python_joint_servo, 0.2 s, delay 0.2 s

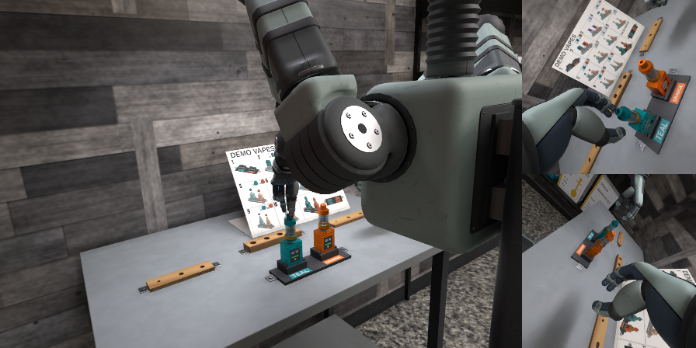R joints 149 42 -2 118 -3 -29 -99, 414 -249 158, 0 0 -100, 26 96 0, 28, tips 13 19 104, 20 60 105, 5 60 105, -9 34 55. L joints 150 1 32 142 18 25 4, 382 64 174, 0 0 -100, -93 36 0, 29, tips 12 -19 104, 20 -62 106, 6 -60 106, -8 -34 56. Torso joints 807. Base. Camera -230 507 451, 83 -50 -24, -53 -84 -7
right.servo_j([2.603, 0.734, -0.043, 2.053, -0.054, -0.505, -1.721])
right.gripper.move(0.028)
right.move_thumb(0.013, 0.019, 0.104)
right.move_index(0.020, 0.060, 0.105)
right.move_middle(0.005, 0.060, 0.105)
right.move_ring(-0.009, 0.034, 0.055)
left.servo_j([2.626, 0.014, 0.558, 2.478, 0.323, 0.431, 0.065])
left.gripper.move(0.029)
left.move_thumb(0.012, -0.019, 0.104)
left.move_index(0.020, -0.062, 0.106)
left.move_middle(0.006, -0.060, 0.106)
left.move_ring(-0.008, -0.034, 0.056)
torso.move(0.807)
base.move(0.000, 0.000, 0.000)

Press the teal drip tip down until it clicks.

right.servo_j([2.602, 0.735, -0.044, 2.053, -0.054, -0.505, -1.722])
left.servo_j([2.645, 0.021, 0.562, 2.477, 0.323, 0.406, 0.064])
left.move_index(0.020, -0.060, 0.105)
